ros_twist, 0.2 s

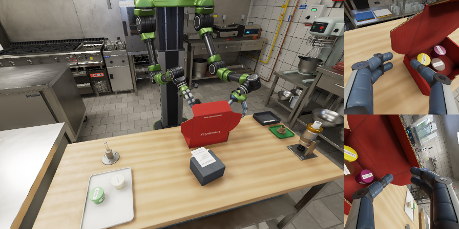R 713 -62 213, 98 6 -20, 20 -36 91, 35, tips 0 -27 145, 12 26 146, -12 26 146. L 777 174 147, 69 -43 -58, -53 -85 0, 36, tips 0 27 146, 12 -26 147, -12 -26 146. Base. Camera 1401 -328 672, -79 18 -58, 22 97 -1

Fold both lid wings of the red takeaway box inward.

right_twist: {linear: {x: 0.016, y: -0.075, z: -0.020}, angular: {x: 0.50, y: 0.43, z: 0.07}}
right_gripper: {position: 0.036}
right_thumb: {thumb_x: 0.000, thumb_y: 0.000, thumb_z: 0.000}
right_index: {index_x: 0.000, index_y: 0.000, index_z: 0.000}
right_middle: {middle_x: 0.000, middle_y: 0.000, middle_z: 0.000}
left_twist: {linear: {x: 0.078, y: 0.041, z: 0.063}, angular: {x: 0.00, y: -0.03, z: -0.40}}
left_gripper: {position: 0.036}
left_thumb: {thumb_x: 0.000, thumb_y: 0.000, thumb_z: 0.000}
left_index: {index_x: 0.000, index_y: 0.000, index_z: 0.000}
left_middle: {middle_x: 0.000, middle_y: 0.000, middle_z: 0.000}
cmd_vel: {linear: {x: 0.000, y: 0.000}, angular: {z: 0.00}}
